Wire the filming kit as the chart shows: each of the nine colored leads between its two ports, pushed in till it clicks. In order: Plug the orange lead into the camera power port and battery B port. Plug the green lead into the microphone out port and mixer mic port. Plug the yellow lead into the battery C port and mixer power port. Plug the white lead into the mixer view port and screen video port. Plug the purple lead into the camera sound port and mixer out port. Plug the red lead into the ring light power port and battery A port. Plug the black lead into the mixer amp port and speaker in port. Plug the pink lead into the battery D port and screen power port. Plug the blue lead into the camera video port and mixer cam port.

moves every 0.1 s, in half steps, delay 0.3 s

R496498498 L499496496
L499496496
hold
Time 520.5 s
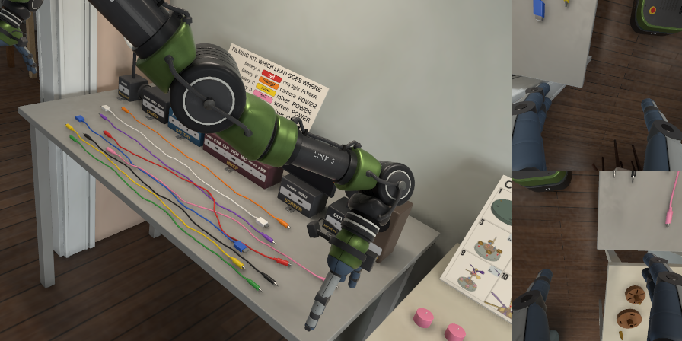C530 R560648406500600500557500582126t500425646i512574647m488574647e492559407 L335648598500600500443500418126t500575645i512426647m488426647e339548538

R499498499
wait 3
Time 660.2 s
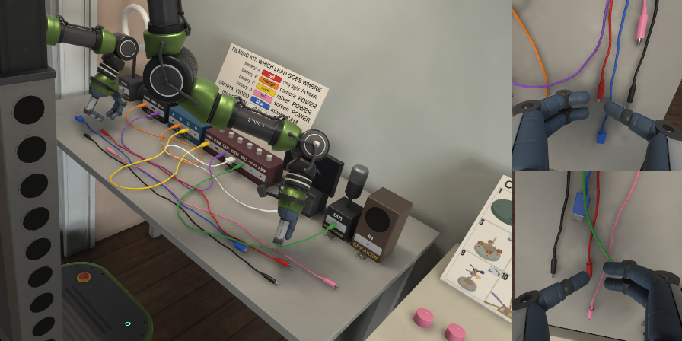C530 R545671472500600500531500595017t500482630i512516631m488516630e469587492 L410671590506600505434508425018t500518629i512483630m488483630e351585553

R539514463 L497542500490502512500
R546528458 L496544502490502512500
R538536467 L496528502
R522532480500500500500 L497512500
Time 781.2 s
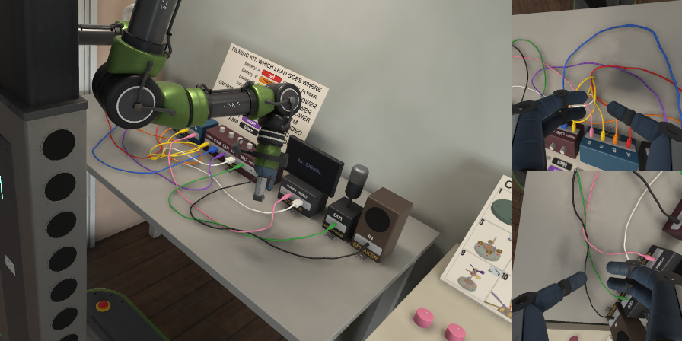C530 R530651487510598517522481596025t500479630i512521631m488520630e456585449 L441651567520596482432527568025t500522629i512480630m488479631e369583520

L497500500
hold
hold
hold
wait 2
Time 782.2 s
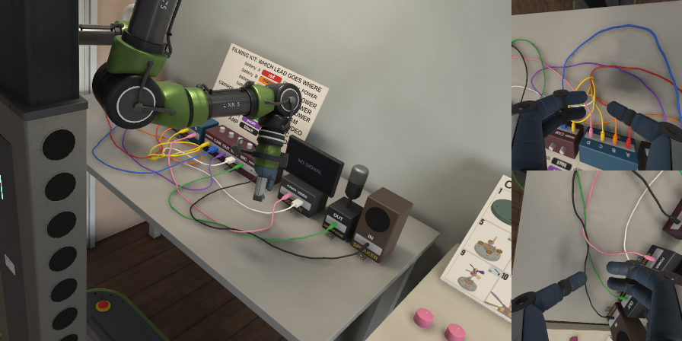C530 R530651487510598517522481596025t500479630i512521631m488520630e456585449 L441651567520596482432527568025t500522629i512480630m488479631e369583520

hold
hold
hold
hold
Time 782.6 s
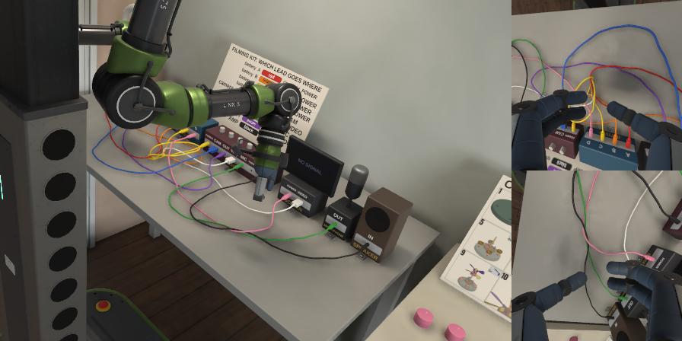C530 R530651487510598517522481596025t500479630i512521631m488520630e456585449 L441651567520596482432527568025t500522629i512480630m488479631e369583520

done
